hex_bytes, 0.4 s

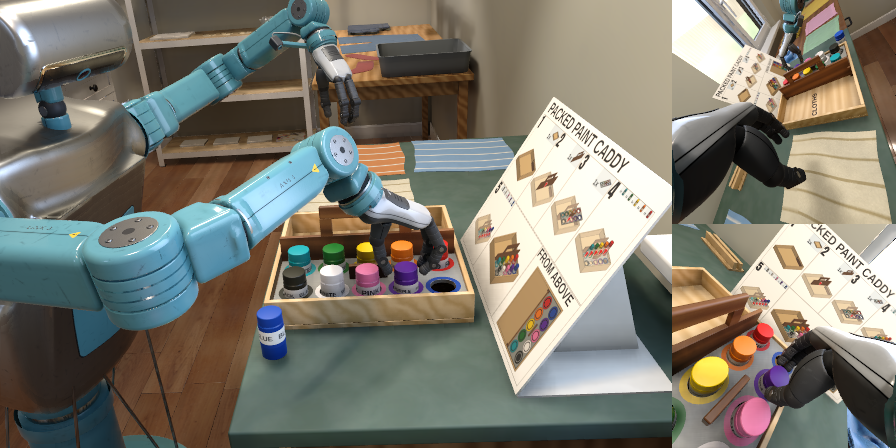R 72 434 768, 1 99 11, 99 -2 10, 37, tips 16 20 124, 21 73 126, 4 73 125. L -21 314 1200, 0 100 0, -55 0 84, 54, tips 15 -12 124, 22 -81 126, 4 -81 126. Base. Camera 518, -3 42 90, 100 7 0

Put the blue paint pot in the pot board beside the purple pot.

8187D46238008008009B08008008008018128007FF80E801800800800800800800705800800800800800800800800800800800800
